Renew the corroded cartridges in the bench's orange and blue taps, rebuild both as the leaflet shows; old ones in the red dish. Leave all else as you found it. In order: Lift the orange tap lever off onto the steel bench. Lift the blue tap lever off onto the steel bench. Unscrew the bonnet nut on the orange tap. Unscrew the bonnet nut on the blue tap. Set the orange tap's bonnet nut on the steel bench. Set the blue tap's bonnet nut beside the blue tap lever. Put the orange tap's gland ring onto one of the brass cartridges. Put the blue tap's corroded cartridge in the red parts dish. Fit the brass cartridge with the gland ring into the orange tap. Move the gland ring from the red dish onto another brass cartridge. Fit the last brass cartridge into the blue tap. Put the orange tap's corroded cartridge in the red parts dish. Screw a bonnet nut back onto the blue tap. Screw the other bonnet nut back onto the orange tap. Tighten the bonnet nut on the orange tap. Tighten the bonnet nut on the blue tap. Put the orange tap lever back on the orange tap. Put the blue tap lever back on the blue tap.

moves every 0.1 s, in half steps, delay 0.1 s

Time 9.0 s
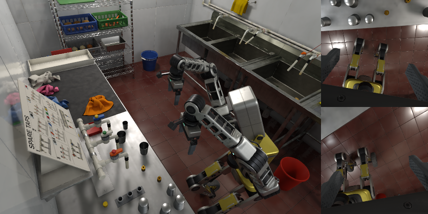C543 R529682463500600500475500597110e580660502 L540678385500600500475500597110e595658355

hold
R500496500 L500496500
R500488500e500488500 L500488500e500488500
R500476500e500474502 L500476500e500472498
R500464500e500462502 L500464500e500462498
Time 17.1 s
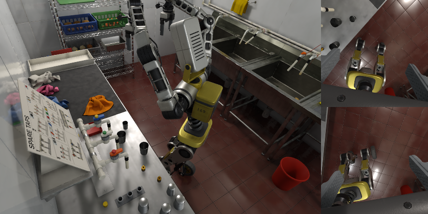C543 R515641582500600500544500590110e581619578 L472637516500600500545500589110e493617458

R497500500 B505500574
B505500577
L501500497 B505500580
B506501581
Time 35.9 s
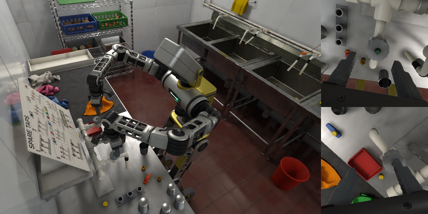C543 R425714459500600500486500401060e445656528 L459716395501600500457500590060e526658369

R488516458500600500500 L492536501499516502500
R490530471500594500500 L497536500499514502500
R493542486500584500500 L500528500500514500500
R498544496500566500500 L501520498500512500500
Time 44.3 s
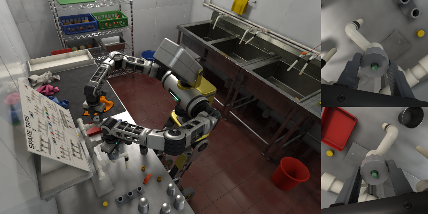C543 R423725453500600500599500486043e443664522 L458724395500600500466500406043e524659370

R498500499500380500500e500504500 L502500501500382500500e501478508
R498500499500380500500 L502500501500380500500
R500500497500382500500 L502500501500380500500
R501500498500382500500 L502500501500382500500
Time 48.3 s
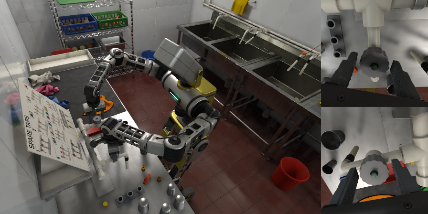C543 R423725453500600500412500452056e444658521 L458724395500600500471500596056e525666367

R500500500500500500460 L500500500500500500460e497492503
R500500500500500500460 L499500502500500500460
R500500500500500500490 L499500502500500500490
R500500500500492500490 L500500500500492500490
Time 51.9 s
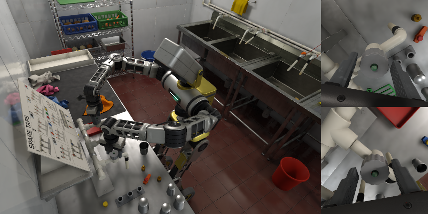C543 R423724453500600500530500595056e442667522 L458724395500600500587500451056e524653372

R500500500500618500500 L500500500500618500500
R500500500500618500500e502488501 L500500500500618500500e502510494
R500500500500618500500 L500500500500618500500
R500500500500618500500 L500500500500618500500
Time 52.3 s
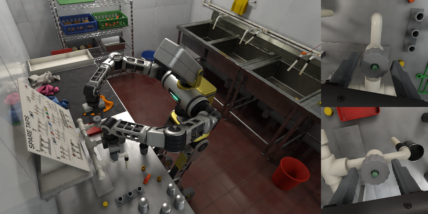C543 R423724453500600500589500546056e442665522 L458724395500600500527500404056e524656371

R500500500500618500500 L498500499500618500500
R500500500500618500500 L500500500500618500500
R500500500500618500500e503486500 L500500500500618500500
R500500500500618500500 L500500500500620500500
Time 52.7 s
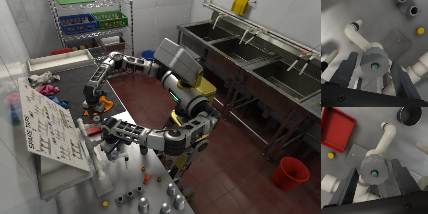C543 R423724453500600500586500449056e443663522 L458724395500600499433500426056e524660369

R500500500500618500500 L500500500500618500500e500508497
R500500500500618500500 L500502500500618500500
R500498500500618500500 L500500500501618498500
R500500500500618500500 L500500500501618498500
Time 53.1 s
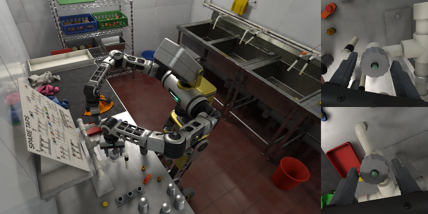C543 R423724453500600500514500401056e443661522 L458724395500600500400500507056e524663368

R500500500500620500500e504484495 L500500500500618500500
R500500500500620500500 L500500500500618500500
R500500500500618500500 L500498500500618500500e501504498
R500500500501610498500 L500500500500610500500
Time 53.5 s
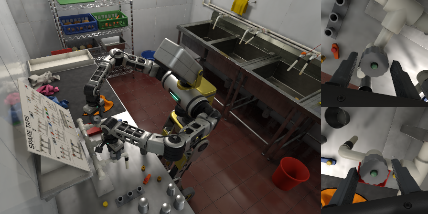C543 R423724453500600500431500428056e444658521 L458724395500600500443500582056e524665368

R500500500500568500500 L500500500500570500500
R500500500500524500500
hold
L500500500500500500500
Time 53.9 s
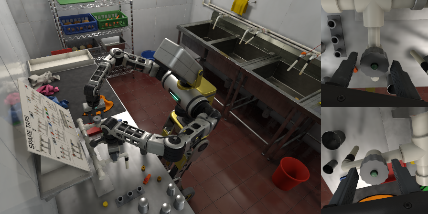C543 R423724453500600500412500452056e444658521 L458724395500600500471500596056e524665368

hold
hold
R500500500500500500460 L502500501500500500460
R500500500500500500460 L502500501500500500460
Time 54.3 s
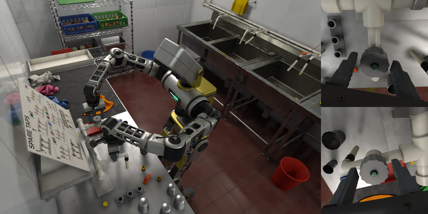C543 R423724453500600500412500452056e444658521 L458724395500600500471500596044e525665367

R500500500500500500460 L499500502500500500460
R500500500500500500490 L499500502500500500490
R500500500500492500490 L499500502500492500490
R500500500500450500490 L500500500500450500490
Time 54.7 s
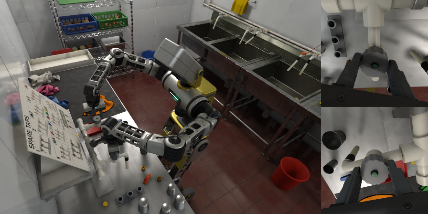C543 R423724453500600500413500452043e444658521 L458724395500600500471500596044e524665368

R500500500500406500500 L500500500500406500500
R500500500500388500500 L500500500500388500500e499484504
R500498500500384500500 L500500500500384500500
R500498500500384500500 L500500500500384500500
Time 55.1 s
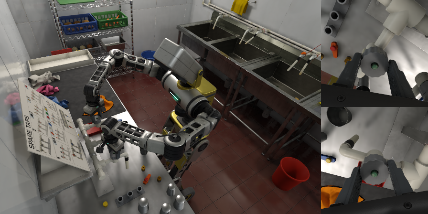C543 R423724453500600500463500407043e443660521 L458724395500600500417500555044e524664368

R498498499500384500500e500502503 L500498500500384500500
R498498499500384500500 L500498500500384500500
R498498499500384500500 L500498500500384500500
R500498500500384500500 L500498500500384500500
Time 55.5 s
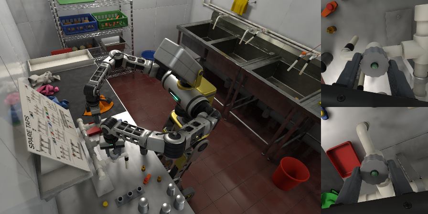C543 R423724453500600500558500418043e443662521 L458724395500600500408500461044e524661369

R500498500500384500500 L502498501500384500500e500482506
R500496500500384500500 L503498500500384500500
R498496499498384499500 L503498500500384500500
R498496499498384499500e500502503 L503498500500382500500
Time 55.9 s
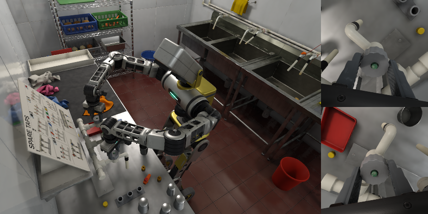C543 R423724453500600500598500482043e443664522 L457724395500600500462500408044e524659370

R500496500498384499500 L502496501500382500500
R500496500500384500500 L502496501500384500500
R500496500500382500500 L502496501500384500500
R500496500498382499500 L502496501500384500500e498476512
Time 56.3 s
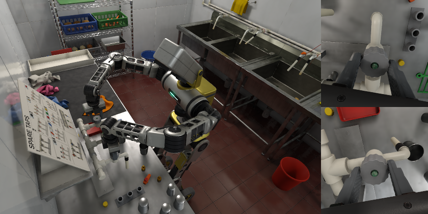C543 R423724453500600500569500573043e442666522 L457724395500600500557500418044e525655371

R500496500500384500500 L503496503500384500500
R500494500500384500500 L503496503500384500500
R500494500500384500500 L503496503500384500500
R500494500500384500500e500498497 L502496501500384500500
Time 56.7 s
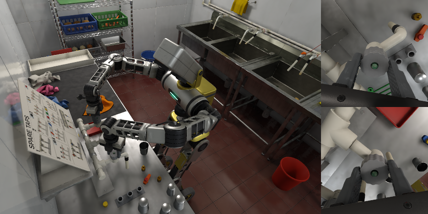C543 R423724453500600500499500600043e442667522 L458723395500600500598500481044e524652373

R500494500500384500500 L500494503500384500500
R500494500500384500500 L500494503500384500500
R500502500500392500500 L502500501501392498500
R500502500500432500500 L500500500500432500500
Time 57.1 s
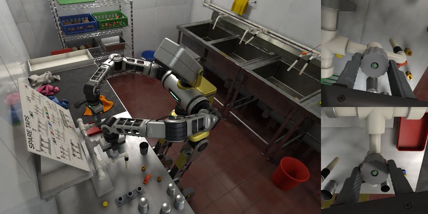C543 R423723453500600500423500563043e442668522 L458723395500600500578500563044e524647375

R502500501502476501500 L500500500
hold
hold
hold
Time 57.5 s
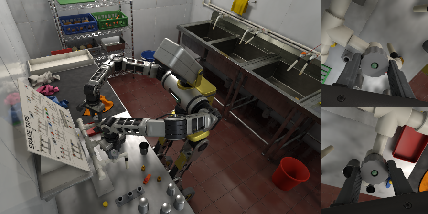C543 R423723453500600500412500547043e442668522 L458723395500600500564500577044e524646376

R500494500500502500500 L500488500500514500500
R500486500500506500500 L500476500500532500500
R500480500498512499500 L500462500500560500500
R500476500498518499500 L503456503500584500500e510492498
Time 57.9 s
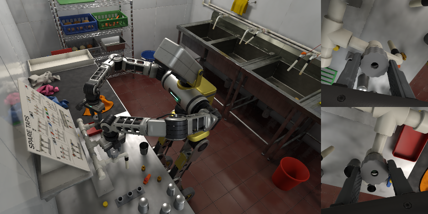C543 R423721453500600500413500549043e442668522 L458719395500600500576500564044e525646376

R500468500500520500500 L513462516500600500500
R502462504502520501500e504476501 L524474531500608500500
R503466518500520500500 L535488540500610500500
R503478534500520500500 L539502543500610500500
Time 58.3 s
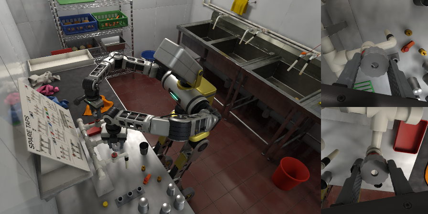C543 R423714453500600500421500562043e443665522 L461712400500600500600500493044e527644374

R504494551501522498500 L538516545500610500500
R505506562501522498500 L535524542500610497500
R505516559500520500500 L535530540500610497500
R506526549500520500500 L533532538500610500500e498520490
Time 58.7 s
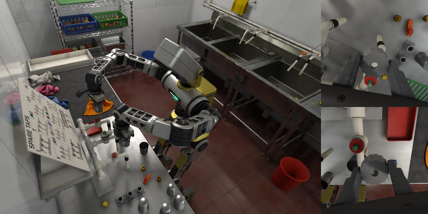C543 R424713465500600500433500574043e444664532 L470716409500600500561499421044e529647371

R505542544501520498500 L530538536502610501500e496522492
R504554542501520498500 L528544532501610498500e494526492
R502562541500522500500 L524548528501610498500
R505564541500522500500 L519552524502610501500
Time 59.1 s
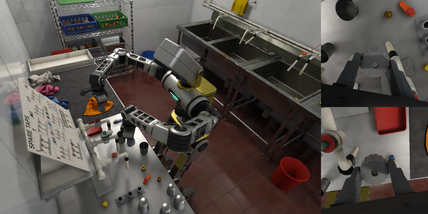C543 R425723475500600500445500584043e446668542 L476725416500600500482500402044e528652369

R505564541500520500500 L517556520502610501500
R503564539500520500500 L514556517500610500500
R503564537500522500500 L511558515500610500500e485534503
R503566534500520500500 L511558512500608500500e486530504
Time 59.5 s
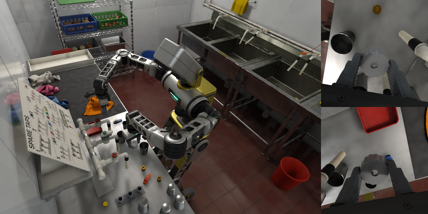C543 R426737483500600500459500591043e449674550 L480737421500600500415500448044e525661368

R502570525500516500500 L508558509500598500500
R501572517499514502500 L506560505500584500500
R501574508499510502500e498518496 L502560501500558500500
R500574503500504500500e493514486 L502560501500532500500
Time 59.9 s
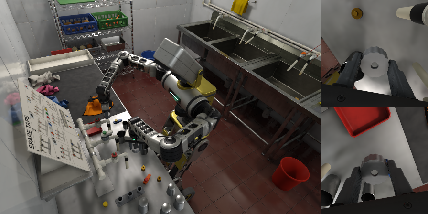C543 R426753489500600500471500596043e450679554 L481750422500600500401500514044e523669369

R500572500e493522484 L500560500
R500570500e494528485 L500560500
R500560500e494522485 L500560500
R502548501 L500560500
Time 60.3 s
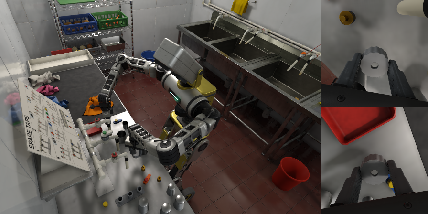C543 R426770489500600500472500596043e448685550 L481765423500600500403500523044e520679370

R500532500 L500552500
R500520500 L500544500
R500512500 L500532500
R500510500 L500520500
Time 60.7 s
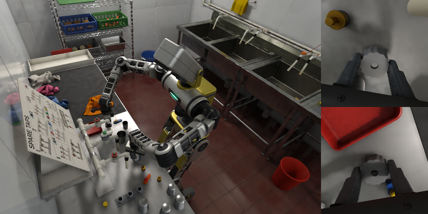C543 R426776489500600500472500596043e448687549 L481775423500600500403500523044e519685372

R500506500 L500510500
hold
hold
R500504500500500500517 L500504500500502500516
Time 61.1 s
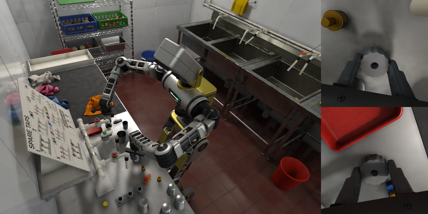C543 R426776489500600500472500596043e448687548 L481776423500600500403500523044e519685372

hold
hold
L500500500
R500490500 L500490500
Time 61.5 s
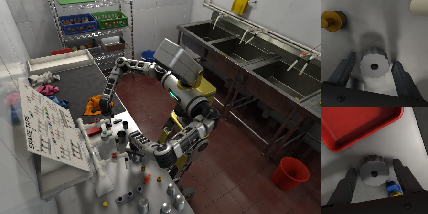C543 R426777489500600500472500596060e448687548 L481777423500600500403500524060e519686372

R500476500 L500476500
R500454500 L500452500
R500430500 L500424500
R500412500500500500466e505484509 L500404500500502500480e512438489
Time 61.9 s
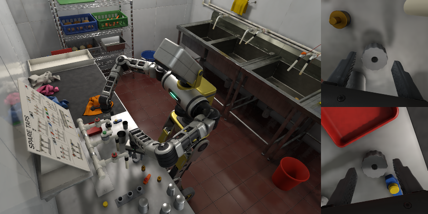C543 R426769489500600500472500596060e449685550 L481769423500600500403500524060e519682371

R498404499500498500500e507462519 L498398499501508498500e515436489
R499404492500496500500e501458508 L497396497504522498500e520442488
R498404480500492500500 L494398492508536496500
R497408469501488498500 L489400488509544495500
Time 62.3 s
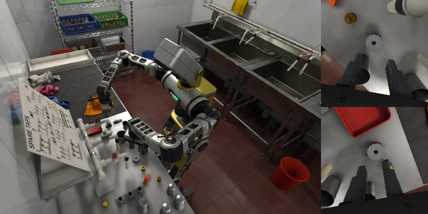C543 R426748487499600500470500595026e450678554 L481746422500600502406500535040e523669368

R497410461501488498500 L484400484507546495500
R496412455501488498500 L479404475507546495500
R496414449500488500500 L470412464508546494500
R495422441500488500500 L457430451506548492500
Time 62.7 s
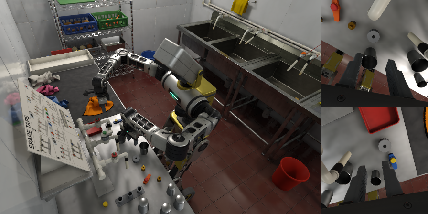C543 R425728478500600500461500592026e448672548 L477724417506600507424500565040e527662366

R493434431500488500500 L445452438505548491500
R490448421500490500500 L440468429505548491500
R490462416500488500500e487472416 L440480426505548491500
R492476425500488500500 L447488435504542493500
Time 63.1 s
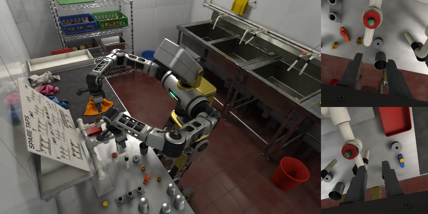C543 R424714463500600500453500588026e444666534 L465714404515598508452500588040e524661369

R494488448500492500500 L462494455501532496500
R498494472 L478498476500522497500
R499498489499498502500 L492502491
hold
